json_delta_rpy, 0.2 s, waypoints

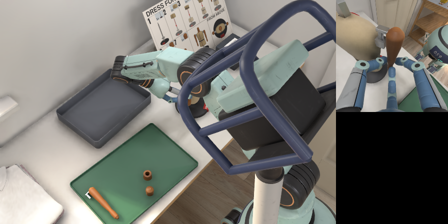R 427 -116 153, -59 -61 -53, -52 79 -32, 19, tips 0 -20 147, 13 8 147, -15 9 147. Base. Camera -140 618 1218, 41 -46 -78, -74 -68 1

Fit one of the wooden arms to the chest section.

{"arm": {"position": {"x": 0.2, "y": 0.1, "z": -3.1}, "grip": 0.03, "thumb": {"thumb_x": 0.0, "thumb_y": 4.6, "thumb_z": -1.6}, "index": {"index_x": -4.3, "index_y": -6.0, "index_z": -2.8}, "middle": {"middle_x": -0.6, "middle_y": 0.4, "middle_z": 0.1}}, "base": {"forward": -0.1, "left": -0.2, "turn_left": 0.0}}
